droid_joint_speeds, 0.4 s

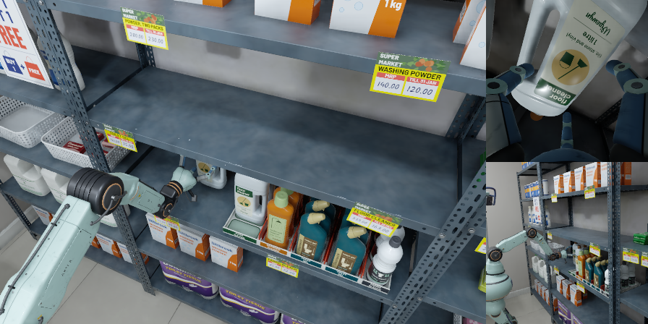R joints -2 57 89 8 -61 -93, 790 6 139, 100 -7 -1, 7 100 1, 123, tips 0 -64 146, 63 36 147, -63 37 146. Torso joints 313. Base. Camera -35 -556 1071, 66 30 -69, 42 -91 0

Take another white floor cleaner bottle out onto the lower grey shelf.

[-0.01, -0.07, 0.19, 0.00, -0.12, 0.01, 0.13, 0.000, 0.000, 0.000, 0.000, 0.000, 0.000, 0.000, 0.000, 0.000, 0.000, 0.000, 0.000, 0.000]
